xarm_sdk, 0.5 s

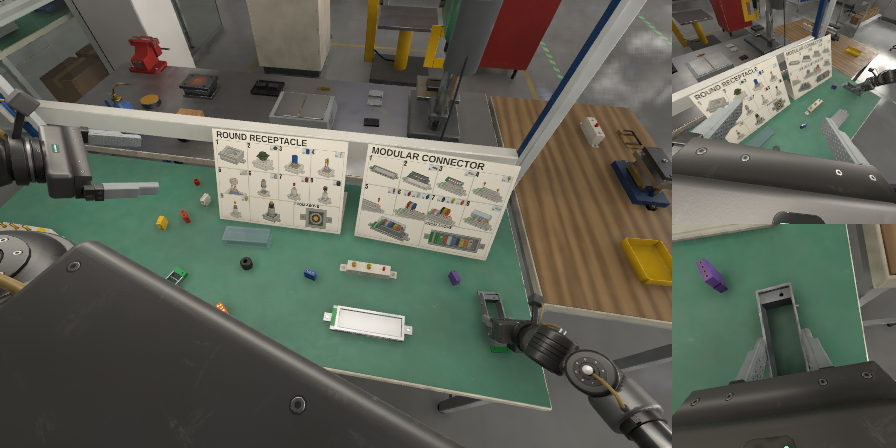R 545 -236 25, 51 23 -83, 40 -92 0, 47. L 307 508 474, 77 -41 -49, -53 -84 -13, 110. Base. Head 27 54. Camera 115 33 826, 52 27 -81, 45 -89 0
right.set_servo_cartesian([545.5, -235.9, 25.3, -179.9, -33.7, 23.7])
right.set_gripper_position(366)
left.set_servo_cartesian([306.7, 507.6, 473.6, -165.4, -59.3, -45.0])
left.set_gripper_position(850)
base.move(0.0, 0.0, 0.0)
head.move(26.9, 54.0)

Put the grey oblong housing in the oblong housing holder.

right.set_servo_cartesian([545.6, -235.9, 59.8, -179.9, -33.7, 23.7])
right.set_gripper_position(290)
